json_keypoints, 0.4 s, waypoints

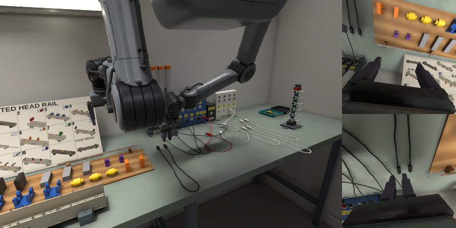R 296 40 63, 43 -1 -90, 2 100 0, 20. L 314 290 203, 25 0 -97, 0 100 0, 94. Base. Camera -411 326 428, 87 -39 -31, -42 -91 -5
{"right": {"points": [243.9, 41.5, 171.6, 295.7, 20.6, 63.5, 296.3, 60.2, 63.4]}, "left": {"points": [284.4, 290.0, 319.1, 314.1, 346.5, 202.6, 314.3, 232.5, 203.1]}, "base": [0.0, 0.0, 0.000]}

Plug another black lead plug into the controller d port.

{"right": {"points": [256.9, 43.4, 126.8, 308.4, 21.6, 18.8, 309.6, 61.2, 18.7]}, "left": {"points": [284.2, 290.4, 319.3, 313.9, 346.9, 202.9, 314.1, 232.9, 203.3]}, "base": [-0.1, 0.0, 0.000]}
